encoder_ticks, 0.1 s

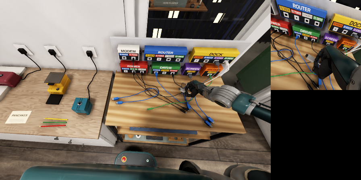R joints 46 83 -76 117 42 -28 75, 472 -275 110, 8 38 -92, 99 -16 1, 0, tips 18 40 106, 19 55 108, 7 45 63, -10 43 56, -22 42 51. Torso joints 757. Base. Head 3 57. Camera 121 -2 665, 54 3 -84, 5 -100 0
2574,2993,1182,3374,2521,1732,2905,0,18,40,106,19,55,108,7,45,63,-10,43,56,-22,42,51,757,0,0,2048,2081,2700

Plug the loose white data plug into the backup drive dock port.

2541,2955,1213,3410,2361,1612,3124,0,19,47,102,20,48,103,7,45,63,-11,42,56,-21,41,51,757,0,0,2048,2079,2700
